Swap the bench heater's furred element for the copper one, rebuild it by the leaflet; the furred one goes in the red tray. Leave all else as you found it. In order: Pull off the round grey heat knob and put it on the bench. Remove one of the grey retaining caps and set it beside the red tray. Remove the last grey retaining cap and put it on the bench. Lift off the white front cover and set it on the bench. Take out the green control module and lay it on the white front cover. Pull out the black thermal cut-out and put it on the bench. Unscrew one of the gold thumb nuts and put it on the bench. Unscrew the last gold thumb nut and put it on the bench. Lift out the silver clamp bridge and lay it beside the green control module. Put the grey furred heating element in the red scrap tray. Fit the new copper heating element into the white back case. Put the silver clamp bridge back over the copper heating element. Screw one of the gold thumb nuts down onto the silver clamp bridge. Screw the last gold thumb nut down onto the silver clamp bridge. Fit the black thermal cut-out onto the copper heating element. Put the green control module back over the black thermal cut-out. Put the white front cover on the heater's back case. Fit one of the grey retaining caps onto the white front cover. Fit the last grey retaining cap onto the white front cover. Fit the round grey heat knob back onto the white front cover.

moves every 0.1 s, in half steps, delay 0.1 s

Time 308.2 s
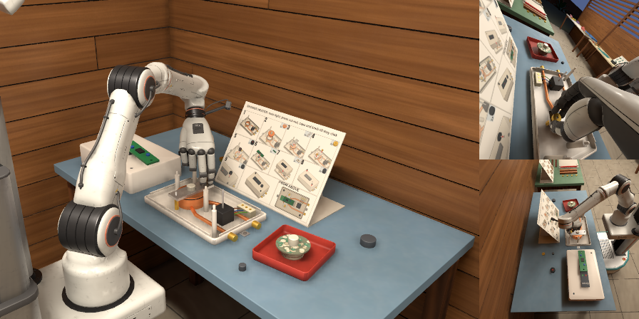C524 R475676614502600500493501400015t521548676i533583678m509585678r486560580l469559572e439588554

R501498498502606504500t501510497i499495498m500495498
R501498498502604504500t500502500i500498500m500499500r500499500
R501498498503586502500t499499500i500501500m500501500
R501498498503524502500t500498500m500501500
R501496498503450502500t500498500i499502500m500502500
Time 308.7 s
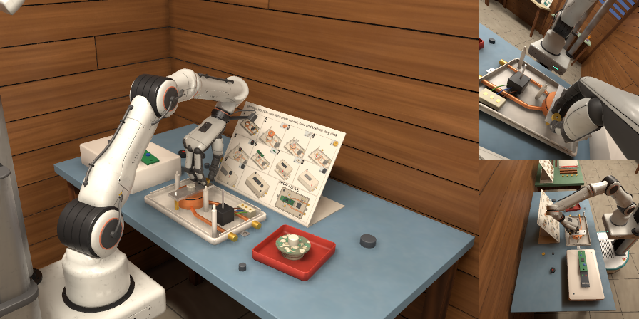C524 R476676614501600499419500441018t521547677i534585678m509587678r486560580l469560572e448590552

R498496499503412502500t500497500i500502500m500502500
R498494499502398501500t500494500i500507500m500507500r500499502l501498503
R498494499501392498500i500507499m500507499r500496505
R498494499500392497500m500504500r500498509l501497508
R498496499497390498500i500502500r500499506l501498505
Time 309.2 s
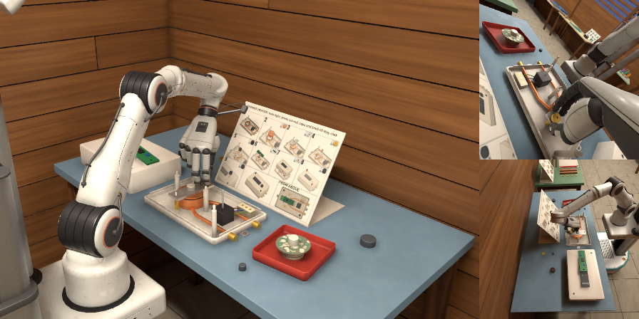C524 R476676614500600502493502400031t521541677i533593678m509594678r486557583l469558575e436585552

R498496499498390499500r500500504l501497505
R497496498500392497500i500499500r500500503l501498504
R498496496500392497500r500500503
R497496498501394498500r500500503
R497496498500394500500r500500503l500501502
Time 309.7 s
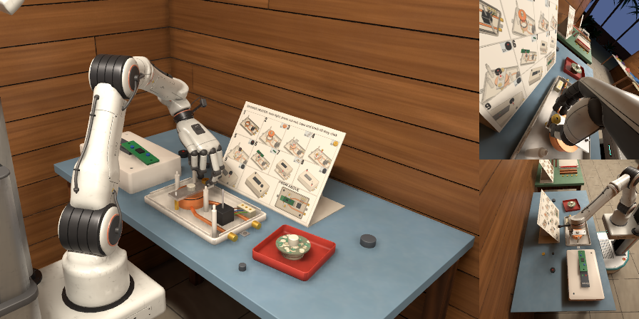C524 R476676614500600500582500443032t521540677i533593678m509594678r486557591l470554583e424571533

R496498495501396498500
R496500495503402500500
R496500495503408500500t500503500i500498500m500496499
R498498496503420500500t500505500i500496500m500494499
R498498496504432501500i500496500m500495500
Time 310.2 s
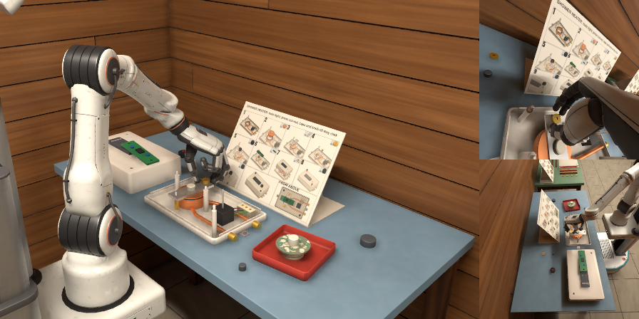C524 R475676614500600499595500532029t521541677i533592678m509592678r486557593l470555584e420564510

R500498497504436501500t500504500i500496500m500496500
R501498498503456500500t500504500i500496500m500496500
R502498497503482500500i500496500m500495500
Rt500499500i500496500m500499500
Ri500496500m500501500
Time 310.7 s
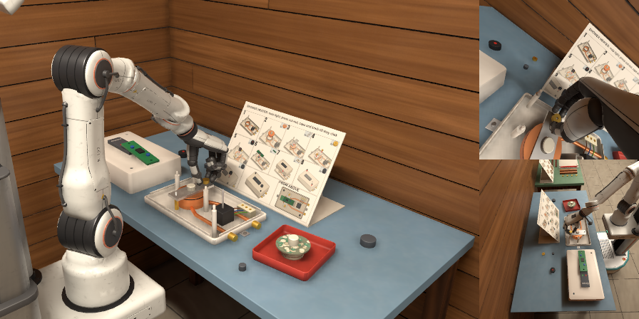C524 R475676614500600500575500566018t522546677i533585678m509586678r486557593l470555584e419563504

R501500498502520501500i500495500
R500500497500544500500t500505499i500499500m500497499
R498498499498558499500t500511497i499497498m500494498r500501497l500501497
R501498498498566499500t501517495i498494497m500491497r500500496l501501496
R503500500498580499500t501517495i498492497r500500496
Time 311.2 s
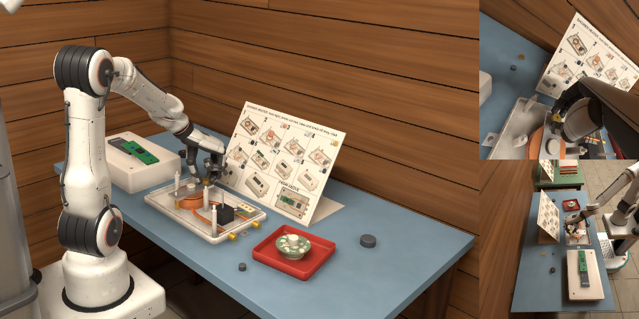C524 R475676614500600501593500537016t522547676i534584678m509585678r486557592l469556583e420564510

R503498500498590499500r500500496l501501496
R503498500498598499500t501517495r500500496
R503498500497602500500r500501496l501501497
R503498500497604500500r500501496l500501497
R503498500499608502500
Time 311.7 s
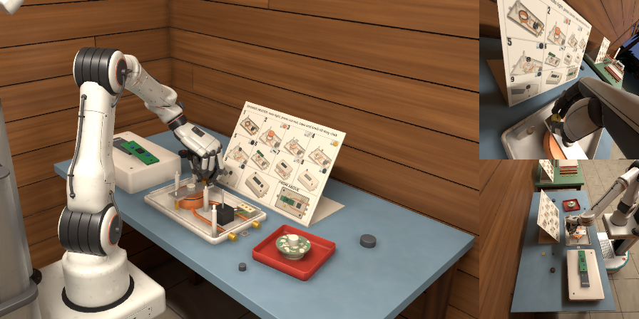C524 R475676614501600501587500450015t522547676i533583677m509584678r486558586l470557577e425572535

R503498500499608502500r499501496l500501497
R503500500499606502500
R503500500500608503500r499501497l500501497
R501498498500606503500
R501500498500610503500m500492496r500502498l500501499
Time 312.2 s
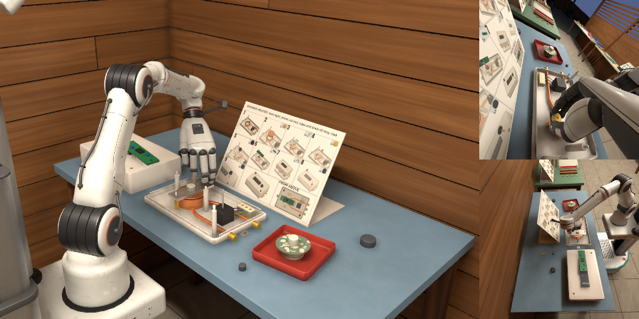C524 R476676614502600500502500400015t521548676i533583678m509585678r486559581l469559573e437587553

R503500500502608504500t502514496i499494498m500493497
R501498498503602502500t501505499i500497499m500497499r500501500
R501498498503598502500t500499500i500499500m500500501r500499501l500499500
Rt500498500i499501500m500501500
R500496500505476504500t500498500i499502500m500502500
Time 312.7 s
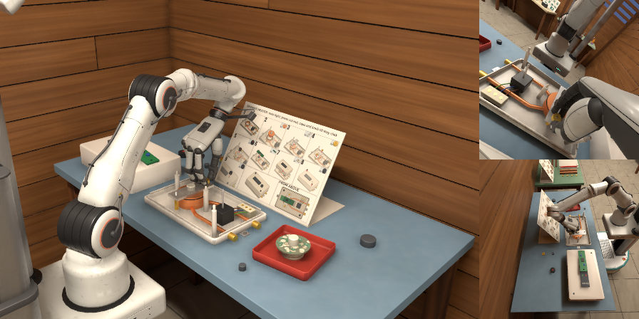C524 R476676614501600498420500440017t521546676i534584678m509586678r486559580l469559573e448590551

R500496500503424502500t500498500i499502500m500502500
R499496502502402501500t500496500i500504500m500504500l501500501
R500496500500392500500t500495500i500507499m500507499r500500505l502497504
R498494499500390497500i500508499m500506499r500499505l501498507
R497494498500390497500i500504500m500503500r500498510l501498505
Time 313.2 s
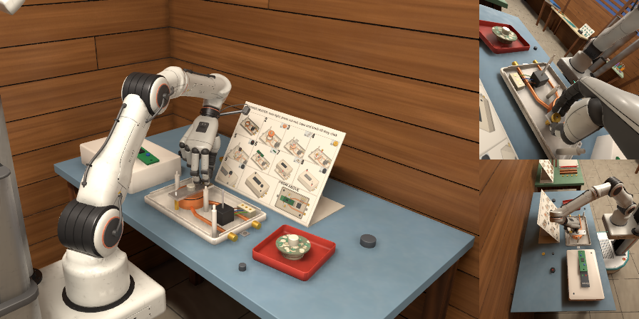C524 R476676614500600501485501401029t521541676i533591677m509592678r486559583l469557575e437586553

R497494498498390499500
R498496499498392499500m500499500r500499506l500500502
R498496499500390497500m500499500l500500502
R498496496501392498500r500500502l500500502
R496496495500394500500l501500502
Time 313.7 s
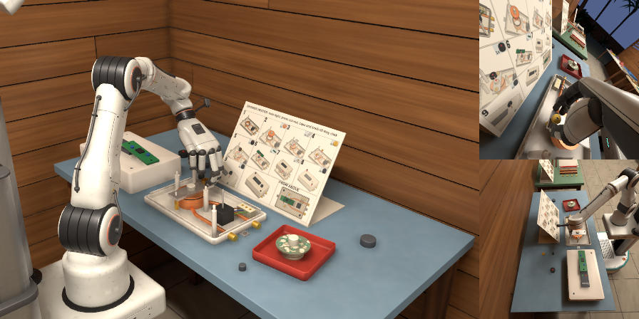C524 R476676614500600500578500437032t521540676i533593678m509594678r486557593l469556581e425572535

R495498496501396498500l501500503
R497498498501400498500
R498498496503404500500m500499500l500500502
R498500496503412500500t500504500i500496500m500495500
R496498495503428500500l500500501
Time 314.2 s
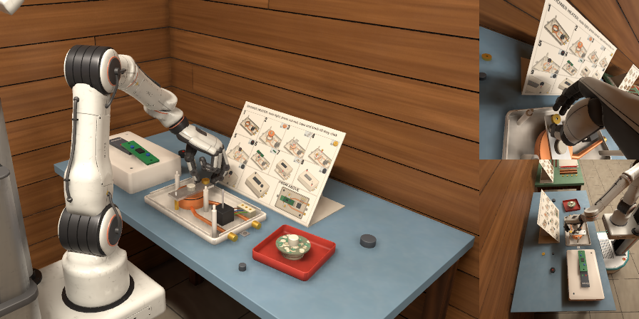C524 R475676614500600499596500526032t521540676i533593678m509593678r486557594l470556584e420564511

R497498498504434501500i500496500m500495500
R500498497504446501500t500503500i500496500m500495500
R502498497503472500500t500503500i500496500m500495500
Rt500503500i500495500m500499500
Rt500499500i500495500
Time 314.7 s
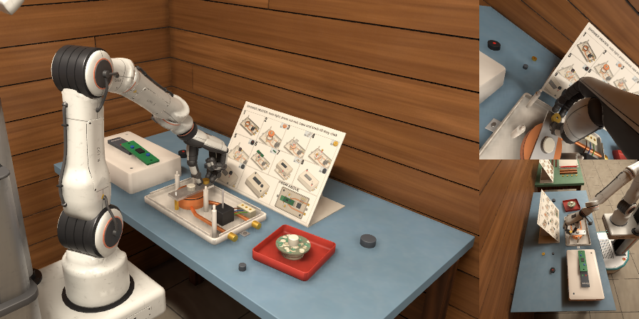C524 R475676614501600499575500566020t521545676i533586678m509585678r486557594l470556585e419563504

Ri500495500
R501498498502510501500t500503499i500499499m500497499
R500500497500530500500t501512497i499496498m500493498r500501497l501500497
R500500497500546500500t501516496i499494498m499492497r500500496l501501496
R500498500500554500500t502517495i498492497m499492496r500500496
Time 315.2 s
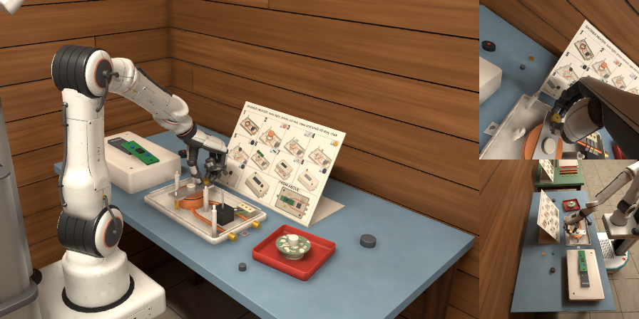C524 R475676614500600500584500554016t521547676i534584678m509585678r486557592l470556583e419563506

R500498500498554499500t502518495i498491497m499491496r500500496l501501496
R500498500498554499500t502521494i498490497m500490496r500500496
R500498500498554499500t503523492i498489496r500500496l500501497
R501498498498554499500m500489495r499501496l500501497
R501498498497554500500r499501496l500501497
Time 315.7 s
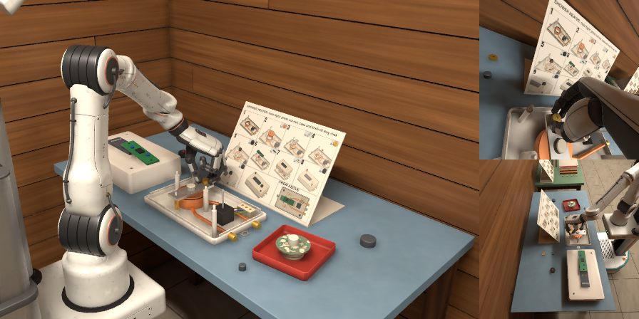C524 R475676614501600501600499505014t521548676i534583678m509584678r486557586l470557577e421565518

R503498500499554502500r500501496l500501497
R503498500499554502500
R501498498499554502500r500502497l500501497
R501498498497554500500
R501498498499554502500
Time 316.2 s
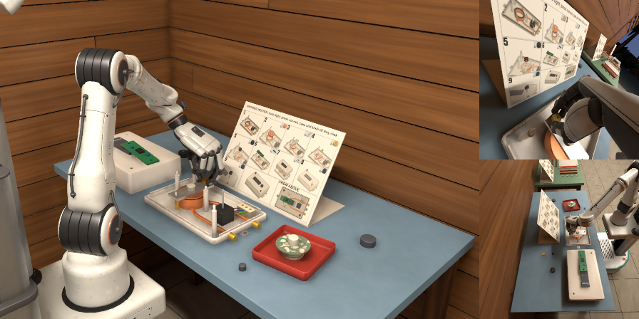C524 R475676614501600501589500454014t520547676i534582677m509584677r486559581l469559573e424571533

R501498498499554502500t505523493i498491497r499502499
R501498498499554502500
R501498498500554500500t508523493
R500498497500554500500
R500498497500556503500
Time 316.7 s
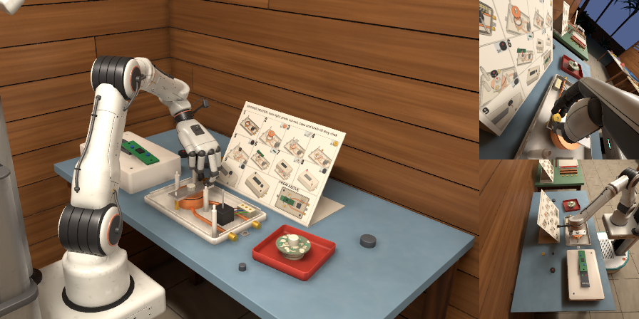C524 R476676614502600501556500417015t516547676i534582677m509586678r486561579l469559572e429578545

R500498497500556503500t511523493m499486494
R500498497500548503500
R497500498499534502500
R497498498499524502500m498483492
R500498497500500500500
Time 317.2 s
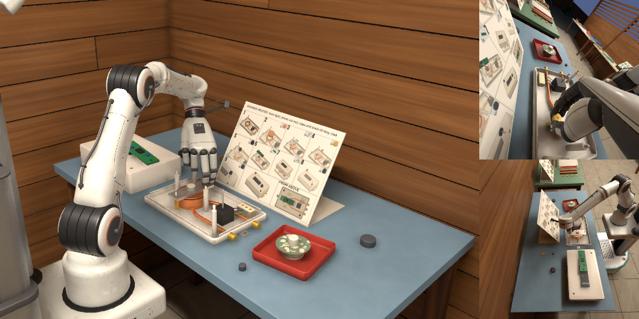C524 R476676614501600500517500401014t521549676i534580677m510587679r486561579l469559572e434585552

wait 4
Rt505521493i498493498m500485494
Rt503510497i499497499m500493497
Rt500499500i500500499m499500500
Ri500501500m499501500
Rt500498500i500502500m500501500
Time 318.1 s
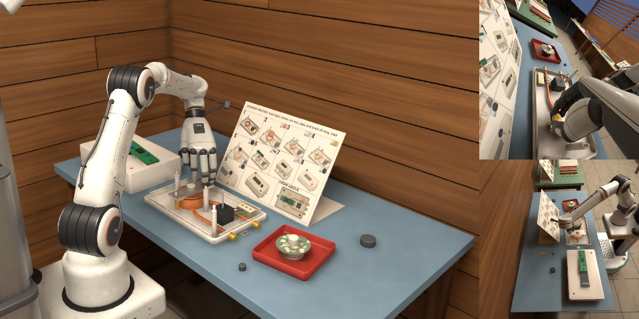C524 R476676614501600500519500402016t521547676i534582677m508588678r486561579l469559572e434584551

Rt501498500i500502500m500502499
Rt501497500i500503500m500503499
Rt500493500i500510500m500507499r500497504l500499502
Rt500494500i500510501m501505500r500497509l501497508
Rr500498506l501498505
Rm501500500r500499504l501498508
